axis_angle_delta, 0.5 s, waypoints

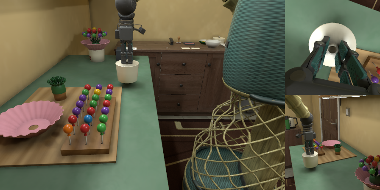R 644 140 137, 0 -1 -100, -26 97 -1, 24. Camera 372 925 380, 21 -86 -46, -97 -25 2

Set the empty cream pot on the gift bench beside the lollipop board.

position: -6.3 6.4 -1.2; rotation: 0.65 0.02 0.76 0.1; gripper: 0.0
